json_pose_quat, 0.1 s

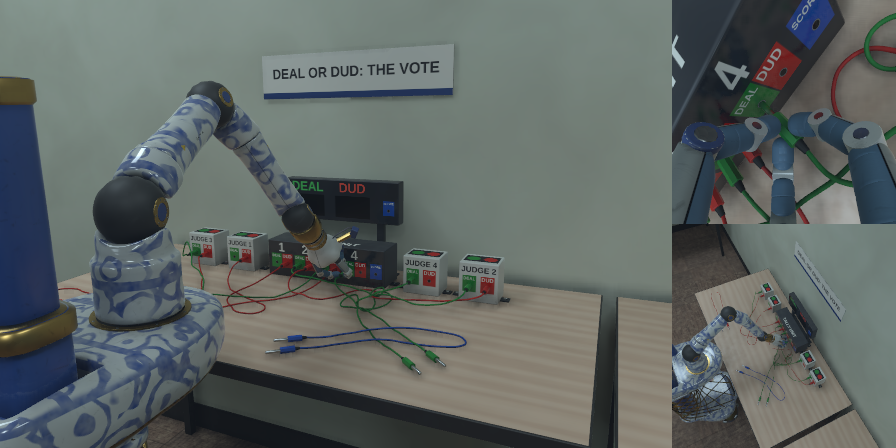R 698 -61 49, 69 -11 -72, -73 -9 -68, 9, tips 0 -12 144, 12 5 144, -12 6 144. Base. Camera -575 -671 489, 88 43 -21, 44 -90 -2
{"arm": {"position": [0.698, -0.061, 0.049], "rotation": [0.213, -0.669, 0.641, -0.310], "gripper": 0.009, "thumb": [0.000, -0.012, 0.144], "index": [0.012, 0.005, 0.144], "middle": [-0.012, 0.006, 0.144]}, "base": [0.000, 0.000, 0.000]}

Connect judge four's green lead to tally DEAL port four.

{"arm": {"gripper": 0.000, "thumb": [0.000, -0.008, 0.142], "index": [0.003, 0.002, 0.140], "middle": [-0.003, 0.002, 0.140]}}
